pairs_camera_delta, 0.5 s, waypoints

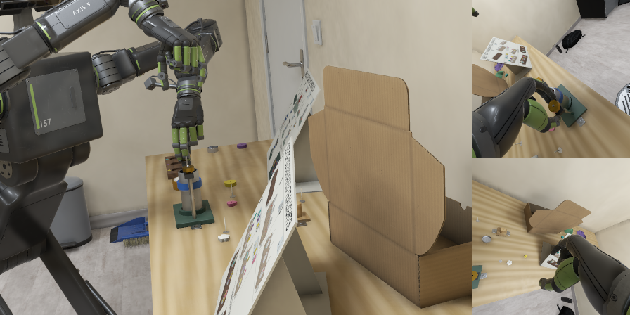R -109 -149 1293, 3 98 18, 92 4 -40, 39, tips 15 10 125, 15 83 125, 6 44 74, -10 41 66, -22 39 59. L -126 -10 1589, 10 96 26, 10 -27 96, 36, tips 15 -22 124, 24 -72 125, 6 -72 125, -10 -40 66, -22 -39 58. Base. Camera 525, -10 -96 -25

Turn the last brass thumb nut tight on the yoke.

R: position x=+0 y=+0 z=+0 rotation rx=+0.1 ry=+0.0 rz=+0.0 grip=+1 thumb thumb_x=+0 thumb_y=+0 thumb_z=+0 index index_x=+0 index_y=+0 index_z=+0 middle middle_x=+0 middle_y=+0 middle_z=+0 ring ring_x=+0 ring_y=+0 ring_z=+0 little little_x=+0 little_y=+0 little_z=-1 | L: position x=-1 y=+1 z=-1 rotation rx=-4.8 ry=-42.2 rz=-11.2 grip=+1 thumb thumb_x=+0 thumb_y=+1 thumb_z=+0 index index_x=+0 index_y=+0 index_z=+0 middle middle_x=+0 middle_y=-1 middle_z=+0 ring ring_x=+0 ring_y=+0 ring_z=+0 little little_x=+1 little_y=+0 little_z=+1 | base forward=+0 left=+0 turn_left=+0.0
